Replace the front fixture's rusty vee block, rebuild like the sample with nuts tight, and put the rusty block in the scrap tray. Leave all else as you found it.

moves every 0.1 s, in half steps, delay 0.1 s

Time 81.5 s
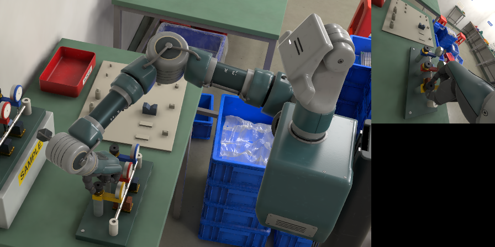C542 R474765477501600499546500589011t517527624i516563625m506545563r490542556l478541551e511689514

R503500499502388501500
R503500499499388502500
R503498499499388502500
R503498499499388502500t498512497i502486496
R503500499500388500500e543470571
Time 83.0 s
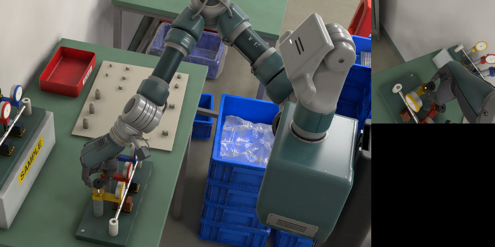C542 R474761477500600500404500474011t514528624i516564626m506545563r490543556l478541551e535672547

hold
hold
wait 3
R500498496t503512497i502487496
hold
hold
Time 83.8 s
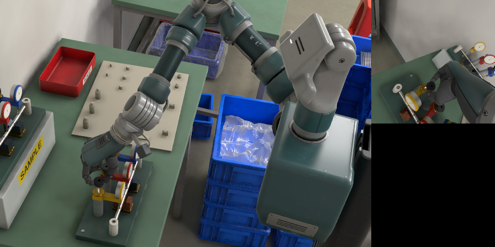C542 R474761477500600500404500474011t515528624i516564626m506545563r490543556l478541551e535672546

hold
R486500501500520500500
R469502505500542500500
R455506505500564500500e459510456
R446510507500580500500e449510438
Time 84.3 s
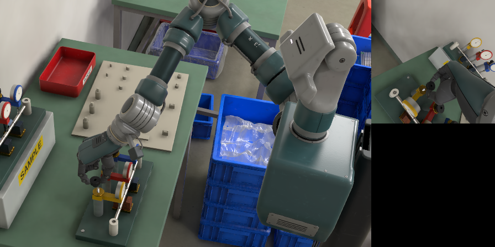C542 R469761478501600500400501495011t515528624i516564626m506545563r490543556l478541551e530673542

R449518507502588501500
R456528506502590501500e442546434
R464536506502592501500e444568438
R471546506500592500500
R477554503500590500500
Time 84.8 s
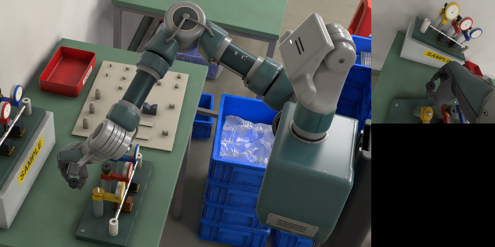C542 R457768480500600500429500570011t515528624i516564626m506545563r490543556l478541551e515686524

R484560500502590501500
R491566499502588501500
R496570500502584501500
R500558500500568500500
R503542499500550500500e504606479
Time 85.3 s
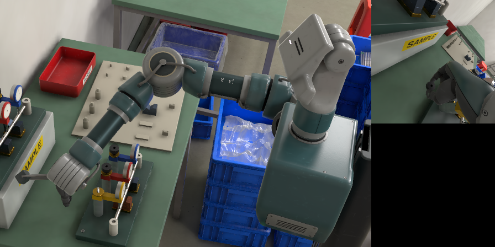C542 R453786481500600500503500600011t515528624i516564626m506545563r490543556l478541551e508706506

R503522502502526501500e507584497
hold
hold
hold
R501498498500500500500
